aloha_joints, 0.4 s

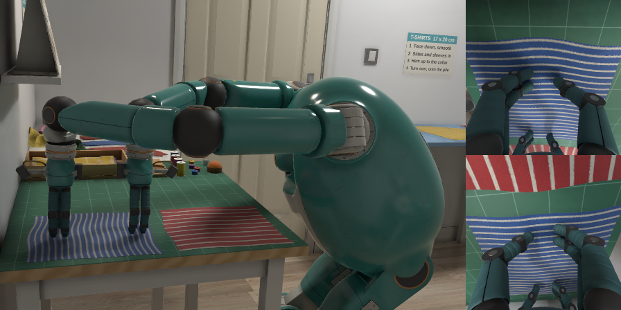R joints 132 -1 -89 40 106 -82 -36, 513 214 21, 3 3 -100, -23 97 2, 31, tips 0 -24 146, 12 24 147, -12 23 147. L joints 111 55 -74 60 -90 89 -47, 667 248 22, 3 2 -100, 22 -98 -1, 31, tips 0 25 145, 12 -24 147, -12 -23 147. Torso joints 351. Base. Camera 393 1240 412, -8 -97 -22, -100 7 6
[1.935, 0.951, -1.284, 1.050, -1.568, 1.553, -0.819, 0.25, 0.000, 0.025, 0.145, 0.012, -0.024, 0.147, -0.012, -0.023, 0.147, 2.296, -0.009, -1.552, 0.692, 1.843, -1.427, -0.635, 0.24, 0.000, -0.024, 0.146, 0.012, 0.024, 0.147, -0.012, 0.023, 0.147, 0.351, 0.000, 0.000, 0.000]

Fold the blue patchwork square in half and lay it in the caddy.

[1.928, 0.950, -1.285, 1.049, -1.570, 1.544, -0.820, 0.25, 0.000, 0.025, 0.145, 0.012, -0.023, 0.147, -0.012, -0.023, 0.147, 2.302, -0.014, -1.593, 0.687, 1.880, -1.405, -0.641, 0.25, 0.000, -0.025, 0.146, 0.012, 0.024, 0.147, -0.012, 0.024, 0.147, 0.350, 0.000, 0.000, 0.000]
